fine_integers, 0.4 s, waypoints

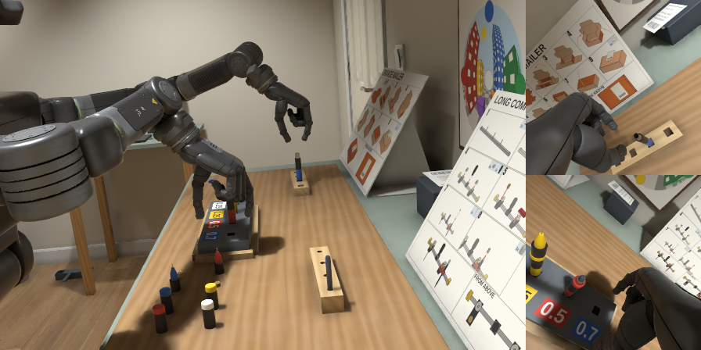R 488 -97 89, -6 -1 -100, 100 -1 -6, 48, tips 15 3 125, 15 89 125, 6 43 74, -10 40 66, -21 39 60. L 644 294 140, 0 0 -100, -100 0 0, 13, tips 15 -27 124, 15 -67 125, 7 -43 74, -10 -40 66, -21 -39 59. Base. Camera 581 -996 371, -2 97 -24, 100 0 -10
48792,-9650,8933,-22017,-21900,693,4769,1524,341,12462,1549,8881,12544,638,4339,7395,-954,4022,6599,-2100,3881,5952,64407,29360,14031,-22167,22241,-2,1332,1523,-2692,12411,1509,-6709,12537,664,-4340,7371,-950,-3975,6613,-2092,-3942,5922,0,0,0

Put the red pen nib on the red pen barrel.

47878,-18325,7021,-22250,-22141,13,2414,1516,1932,12471,1547,7056,12561,640,4336,7367,-956,4028,6599,-2081,3872,5954,64360,29426,14049,-22169,22233,2,1323,1498,-2733,12415,1475,-6617,12528,657,-4353,7362,-959,-3991,6447,-2118,-3985,5895,-3,10,1
